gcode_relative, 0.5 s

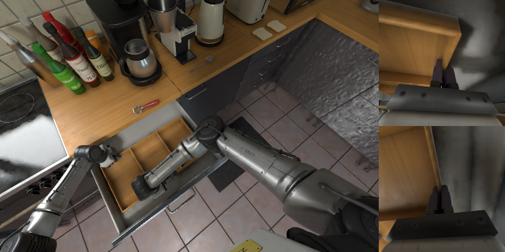R 329 61 809, 4 -25 -97, -99 -16 1, 5. L 552 218 807, 4 -26 -97, 99 16 0, 5. Base. Head -27 65. Camera 214 -28 1593, 38 -19 -91, -46 -89 0

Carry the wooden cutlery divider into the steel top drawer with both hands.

T1 G91 G1 X0.1 Y0.6 Z-15.0 A-0.1 B-0.3 C0.3 S27.8
T2 G91 G1 X0.1 Y-0.6 Z-14.2 A0.3 B0.4 C0.0 S27.8
